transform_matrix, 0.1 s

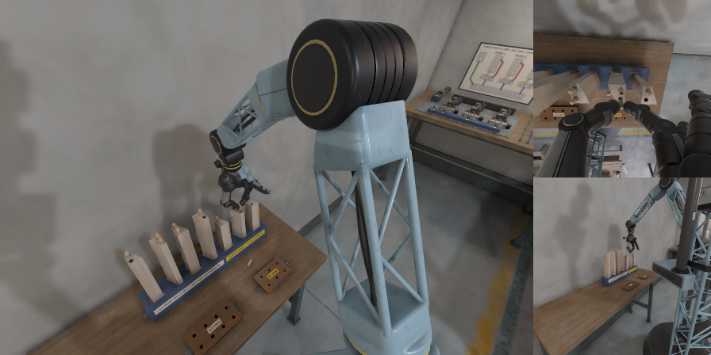R 662 211 266, 4 -5 -100, 58 -81 7, 5, tips 0 -16 176, 30 112 167, 0 12 178, -30 111 168. Base. Camera 25 192 908, 76 -10 -64, -13 -99 0
matrix: 0.814 0.580 0.045 0.662 0.581 -0.812 -0.048 0.211 0.009 0.065 -0.998 0.266; gripper: 0.005; thumb: 0.000 -0.016 0.176; index: 0.030 0.112 0.167; middle: 0.000 0.012 0.178; ring: -0.030 0.111 0.168
base: 0.000 0.000 0.000

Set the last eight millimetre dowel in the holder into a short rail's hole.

matrix: 0.813 0.580 0.046 0.661 0.582 -0.812 -0.045 0.211 0.012 0.064 -0.998 0.261; gripper: 0.000; thumb: 0.000 -0.015 0.175; index: 0.030 0.111 0.167; middle: 0.000 0.007 0.176; ring: -0.030 0.116 0.164
